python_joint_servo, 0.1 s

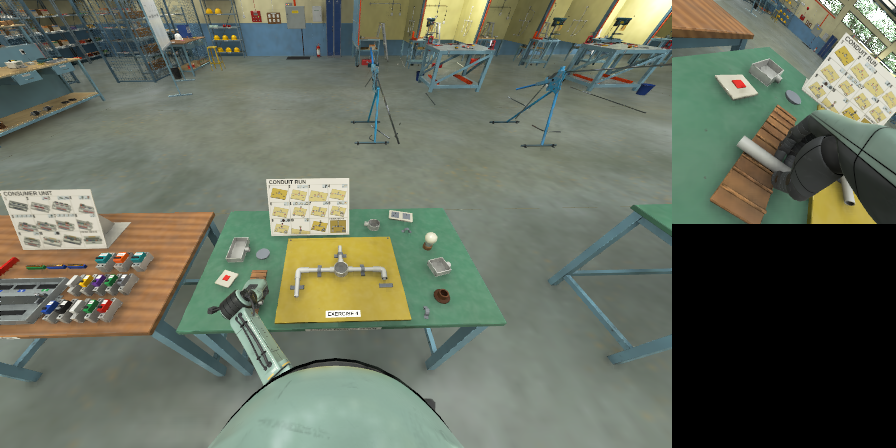R joints -42 10 89 -25 -71 43, 539 321 17, 1 0 -100, 100 2 1, 15, tips 20 40 148, 30 74 150, 8 73 150, -13 50 69. Torso joints 780. Base. Head 0 45. Camera 111 0 891, 71 0 -71, 0 -100 0
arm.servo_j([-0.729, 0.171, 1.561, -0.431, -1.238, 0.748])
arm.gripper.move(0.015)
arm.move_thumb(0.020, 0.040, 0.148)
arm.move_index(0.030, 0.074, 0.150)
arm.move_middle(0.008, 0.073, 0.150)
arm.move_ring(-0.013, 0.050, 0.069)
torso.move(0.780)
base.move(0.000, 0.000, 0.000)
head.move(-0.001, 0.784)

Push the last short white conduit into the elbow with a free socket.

arm.servo_j([-0.729, 0.172, 1.579, -0.428, -1.257, 0.739])
arm.gripper.move(0.000)
arm.move_thumb(0.021, 0.049, 0.146)
arm.move_index(0.030, 0.069, 0.149)
arm.move_middle(0.008, 0.067, 0.147)
arm.move_ring(-0.013, 0.051, 0.068)
